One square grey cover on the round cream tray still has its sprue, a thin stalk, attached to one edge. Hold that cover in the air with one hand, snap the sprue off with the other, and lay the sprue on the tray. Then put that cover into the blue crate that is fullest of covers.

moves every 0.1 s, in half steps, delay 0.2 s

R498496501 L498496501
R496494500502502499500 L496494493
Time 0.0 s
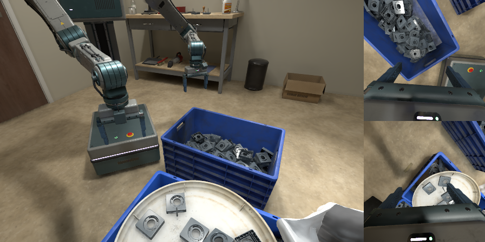C533 R450594370500600500595500533110e394527440 L516600487500600500405500468110e508539577

R493492499505506497492 L494492480
R487486498512512492500 L489486454497502499500
R484478495517520489494 L482480426497504499500
R481468494522526486500 L476474402497506499500
R485460497527530486493 L474470389497506499496
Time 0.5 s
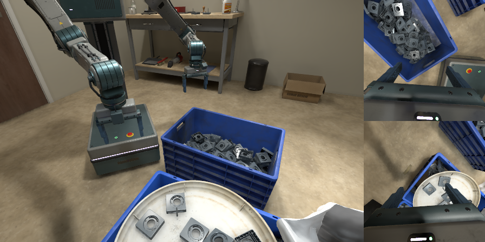C533 R449593370503600504596496528096e393527439 L515599482500600500405500468110e506542574

R490454498530532484500 L473468383496506497500
R498448501529534483494 L473468383495506498500
R504444503529534483500 L473468383495506498500
R507440501529532483493 L473468383497506499500
R512436501529532483500 L473468383497506499500
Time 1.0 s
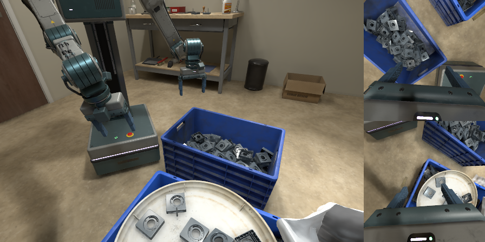C533 R447584369517596522598482503083e388525433 L510593458500600497404500473106e493559549

R512434498530532484494 L472468381496506497497
R514428497528532485500 L473468383495506498500
R515424494527532483494 L473466383495506498500
R517422493527532483500 L473466383495506498497
R517420489529532483493 L473466383495508498500
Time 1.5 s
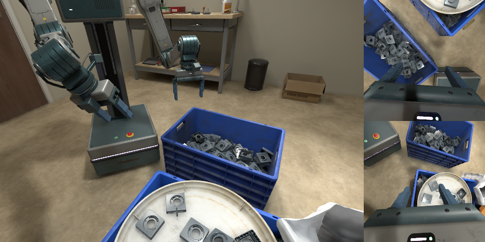C533 R450571369534587535593473475064e384522427 L504587433501600494403500477103e480564519

R519418488529532483500 L473468383
R517416485529532483494 L473468383497506499500
R518412482529532483500 L473468383495506498500
R518410479529532483493 L473466383495506498497
R517410476529532483500 L471466384495506498500
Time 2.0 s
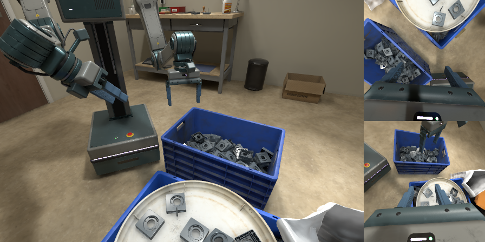C533 R455554366554573542580471447051e381519423 L499581407501600492402499482102e471559494

R515408472527532483494 L473466383495506498500
R515408468527532483500 L473468383495506498500
R515406468527532483494 L473468383495506498500
R511408465527532483500 L472468386496506500500
R510410463527532483500 L474468389496506500497
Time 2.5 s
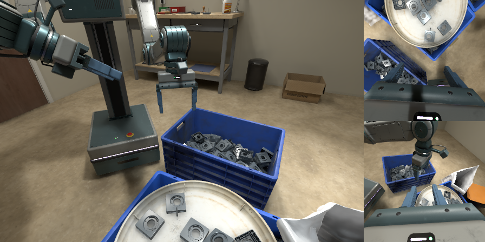C533 R459535359572557540561476425032e378514418 L493575381501599489401500486099e465547472

R507424469524526485500 L479472407496506500500
R506440477517520489500 L485478431
R502462487511512494500 L490486460497502499500
R500480496505506497497
R500490500502502499497
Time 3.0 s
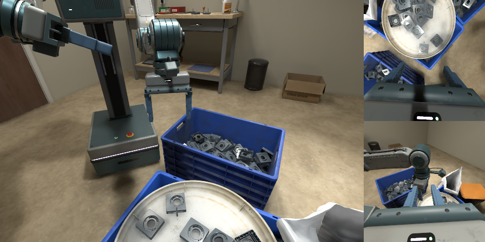C533 R461519352584542533543485411032e376511415 L489569361501599487400500490096e464529456

R499496503502500499497
R499498503500500500497
hold
hold
hold
hold
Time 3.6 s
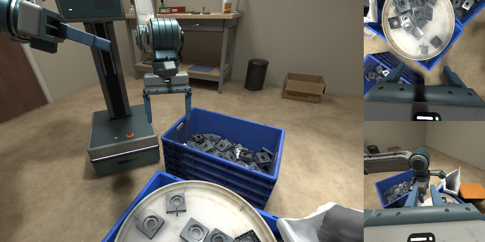C533 R461518352585541533541487410029e375510414 L489569359501599486400500490096e464527454

hold
R497496504 L499494503
R497494506
hold
hold
R499496503
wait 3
R499502503 L499500503
R499510503e499508498 L499508503e501508497
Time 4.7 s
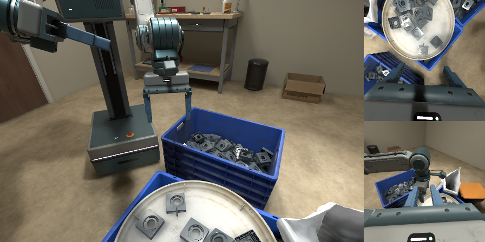C533 R461517352585541533541487410029e375511415 L489569360501599486400500490096e464527454

R499520503e499518498 L499520503e501520497
R499530503e501530497 L499532503e501532497
R498538501e500538496 L498540501e501538497
R499548503e499546498 L498548501e501546497
R497556504e499552498 L498556501e501550497
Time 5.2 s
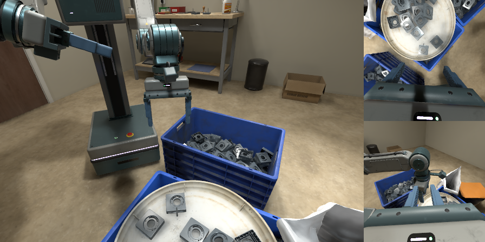C533 R461522352585541533541487410029e375514415 L489573360501599486400500490096e464531454

R499564503e499554498 L499564503e502552499
R498562501e499552498 L499562503e502552499
R498558501e499550498 L499556503e502552499
R499554503e499550498 L499554503e501550497
R499552503e499550498 L499552503e501550497
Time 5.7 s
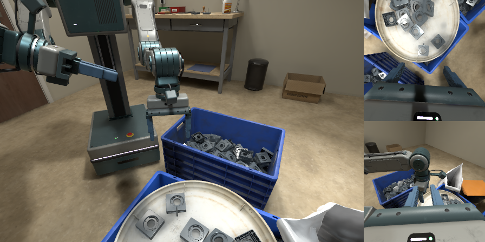C533 R461535352585541533541487410029e375526415 L488586360501599486400500490096e464542454

R499552503e499550498 L499554503e501550497
R499554503e499550498 L500552500e501550497
R499554503e499550498 L500554500e501550497
R499550503e499550498 L500550500e501550497
R499550503e499550498 L499550503e501552497
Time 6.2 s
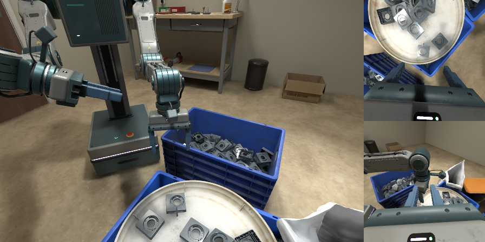C533 R461547352585541533541487410029e375538415 L488599360501599486400500490096e464554454

R498550501e499550498 L499552503e501552497
R496554502e499552498 L499554503e501552497
R498554501e499552498 L499556503e501552497
R499554503e499552498 L499554503e501552497
R499554503e499550498 L499552503e501552497
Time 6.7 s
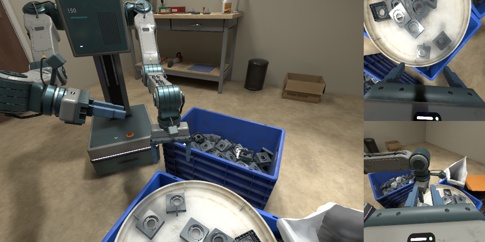C533 R461559352585541533541487410029e375550415 L489611360501599486400500490096e464566454

R499552503e499550498 L498550501e501550497
R499552503e499550498 L500550500e501550497
R499552503e499552498 L500552500e501550497
R498552501e499552498 L499554503e501552497
R498552501e499550498 L499552503e501552497
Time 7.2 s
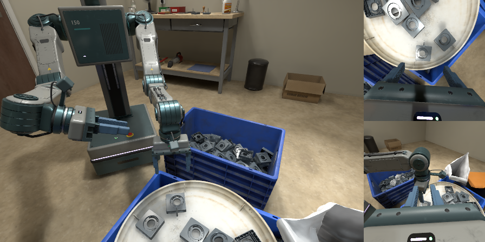C533 R461571352585541533541487410029e375563415 L489623360501599486400500490096e464578454

R498552501e499550498 L499552503e501552497
R499552503e499552498 L498552501e501550497
R499550503e499552498 L498550501e501550497
R499548503e499550498 L500548500e501550497
R499542503e501548497 L500542500e501550497
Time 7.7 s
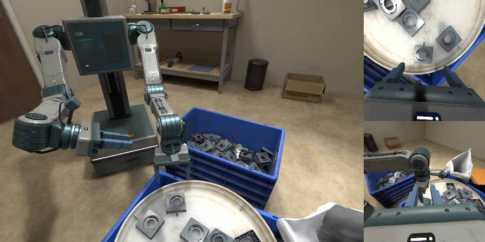C533 R461583352585541533541487410029e375574415 L488635360501599486400500490096e464591454

R499534503e501540497 L501534502e501542497
R499524503e501528497 L499524503e501530497
R498512501
hold
hold
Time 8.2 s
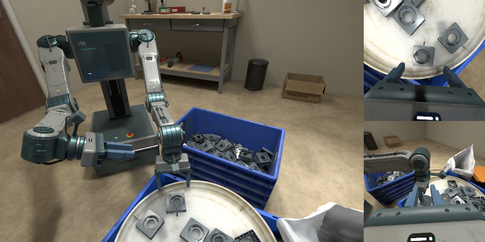C533 R461592352585541533541487410029e375585415 L489643360501599486400500490096e464601454

hold
L502514499
L503530496
L505558493
L506578490
L506582490
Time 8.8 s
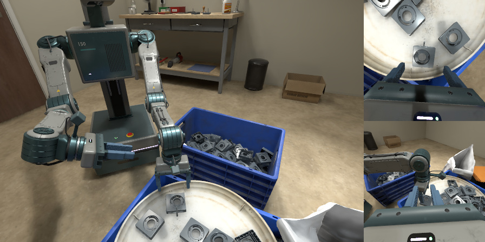C533 R461592352585541533541487410029e375585415 L489646359501599486400500490096e464602454

L504572491
L502550495
L501532497
L500514500
L500504500
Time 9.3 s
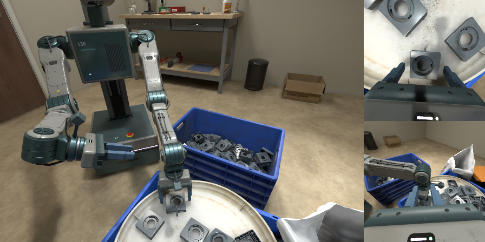C533 R461592352585541533541487410029e375585415 L490662357501599487400500490096e466598452

L499498503499500498500
L499498503499500498460
L499498503500500500460
L498496501500500500460
hold
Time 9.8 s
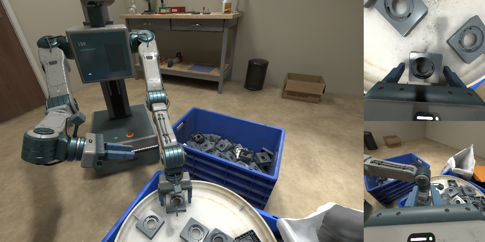C533 R461592352585541533541487410029e375585415 L490664357502599486400500490096e466598452

L499496503500500500460
L499498503500500500490
L501498502500500500490
L501496502500500500490
hold
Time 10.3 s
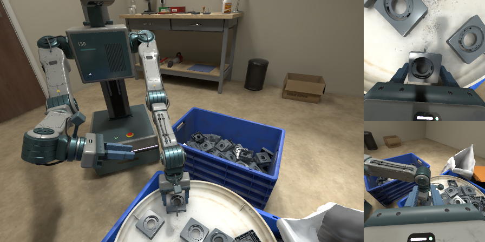C533 R461592352585541533541487410029e375585415 L490664357502599486400500490074e466597451

L499496503
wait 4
R501498502 L498482501
R502498504 L498464501
R504500503 L498438501497502499500
R505500504 L498418501494506501500
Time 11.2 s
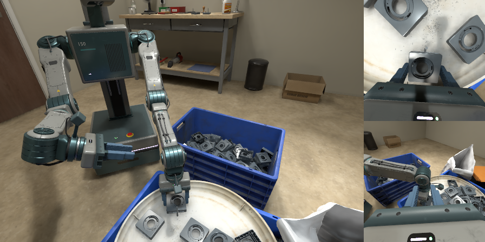C533 R461592352585541533541487410029e375585415 L490663357502599486400500490074e466597451

R506502503 L496418502488514504500
R506502503 L496432502485522506500
R506502503 L494448501480530508500
R507502505 L493458499476534510500
R507500505 L492462497474536511500
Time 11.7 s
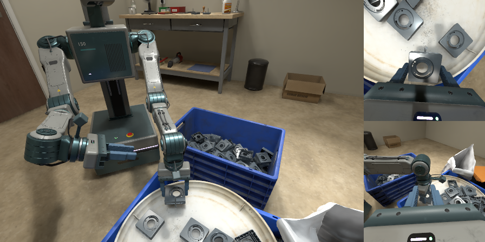C533 R462593352585541533541487410029e376585415 L489649357499598481400498497074e465602454

R507500505 L490462498474536511500
R507502505499500498500 L491462500473536509500
R507502505 L491462500473536509500
R507502505 L491462500476536510500
R506500503 L491460500476536510500
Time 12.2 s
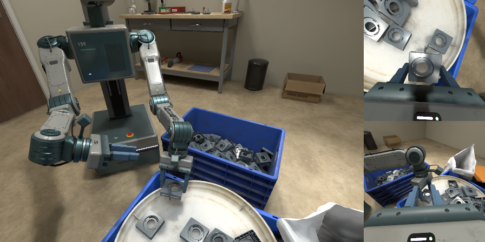C533 R464594353585541533541486410029e377585415 L488641356484592465403493524074e469608460

R506500503 L490460503474536511500
R506500503 L490462503474536511500
R507500505 L492462502474536511500
R507500505 L490462503473536509500
R507500505 L490460503473534509500
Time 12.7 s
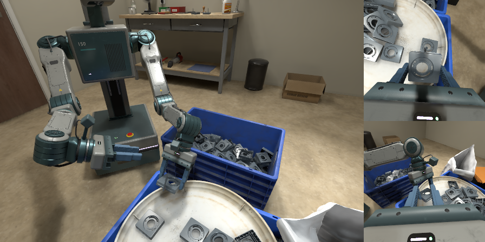C533 R465595353585541533541486410029e378585416 L486633356467583455414493550074e474610463

R507500505 L489460506473534509500
R507500505 L489460506474536511500
R507500505 L491460505474536511500
R507500505 L491460505474536511500
R507500505 L491458505474536511500
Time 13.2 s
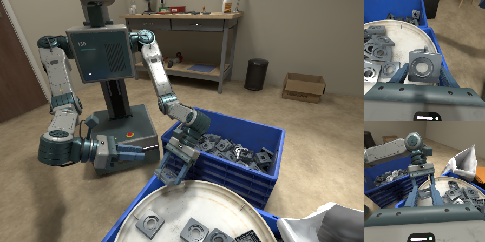C533 R467595354585541533541486410029e379584416 L484625357449571452431499572074e479609465

R505500506 L490460507475534508500
R505500506 L492464506477532507500
R505498504 L492470506481526507500
R504498503 L494478505488518506500
L497486504493510504500
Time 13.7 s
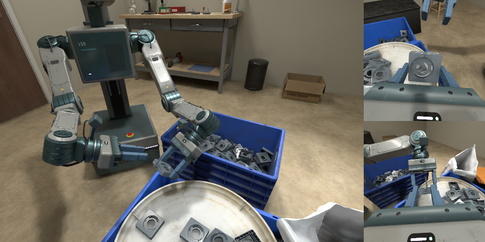C533 R469596355585541533541486410029e380584417 L482618358431558455452510587074e484605464

hold
hold
hold
hold
hold
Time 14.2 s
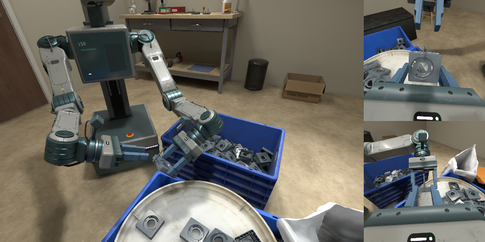C533 R470596355585541533541486410029e380584417 L482615358426553458459514590074e486602463

R496496502
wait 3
R510502506
R526510511
R547518521
R558524524
R552522522
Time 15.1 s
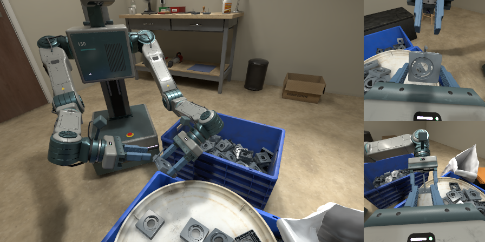C533 R472598356585541533541486410029e381584417 L482615358426553458459514590074e486602463

R536516517
R519508510
hold
hold
R496496502501500502471 L498496501
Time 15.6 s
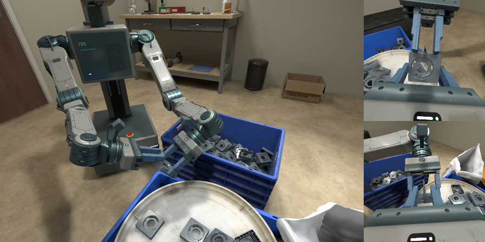C533 R481602359585541533541486410029e386580418 L482615358426553458459514590074e486602463

R496496502
hold
hold
hold
hold
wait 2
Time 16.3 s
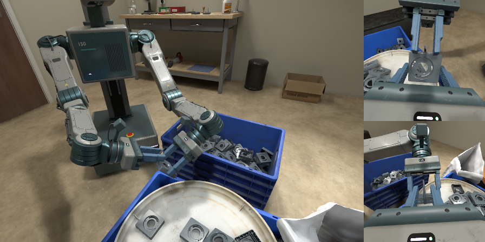C533 R481602359585541533541487410029e386579418 L482615358426553458459514590074e486602462

hold
hold
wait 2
R498496501503506501500
R500496500507510501500
R500496496514520502500
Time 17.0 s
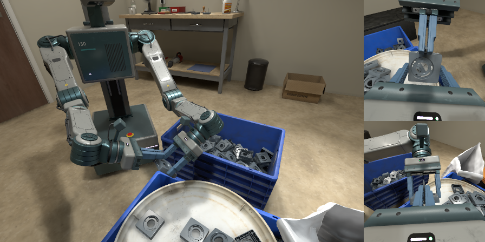C533 R481602359585541533541487410004e386579418 L482615358426553458459514590074e486602462

R501494493521526505500
R502496490526532507500
R502496490529536508500
R501498488529536508500
R498496488529536508500
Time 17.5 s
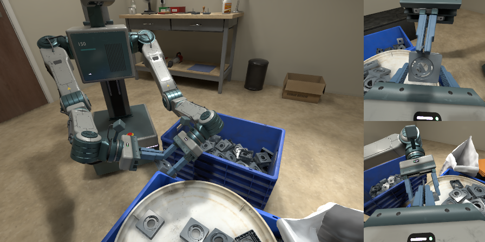C533 R482602358588541525528498404004e386586421 L482615358426553458459514590074e485602462

R486492487528534506500
R476488488525530505500
R469484492518522504500
R470484495511514503500
R478488498
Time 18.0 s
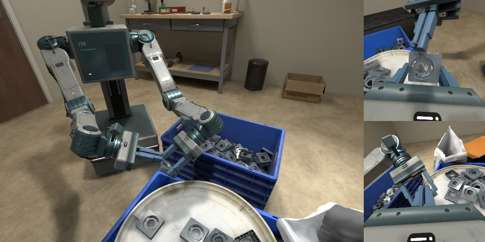C533 R480601355590542510502520402004e385594426 L482615358426553458459514590074e485602462

R488492499503502501500
R496496500
hold
hold
L506500515501500497500
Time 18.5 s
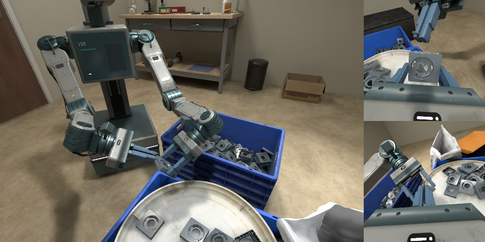C533 R477600354590543507496525403004e384597427 L482615358426553458459514590074e486602462

R498498501 L516502530503498494500
R500508500496500502500 L535508559508496489500
R500522500494500505500 L550510580513492486500
R502548499486500512500 L560514599516492483500
R502572499480498517500 L568516609516490483500
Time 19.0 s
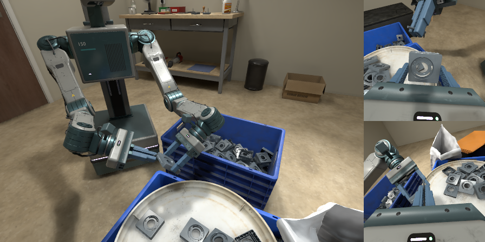C533 R477600354590544507496524403004e384597427 L485616364429557459458513590074e487605466

R504588498477498521500 L570518613518492482500
R504596498476498524500 L571518614518492482500
R504596498474498525500 L570518613518492482500
R503594501473498525500 L568520614518490482500
R503590501473498525500 L568522614518490482500
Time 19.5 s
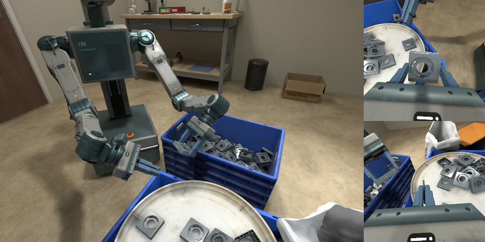C533 R478618353583556501495509401004e385599430 L500620388441571462453508588074e496615483

R504588503473498525500 L571522614517490480500
R505584504473496523500 L571522614517492480500
R504582507473496523500 L570524613517492480500
R503582505475498522500 L570526613518492482500
R505582506479498520500 L570528613518490482500
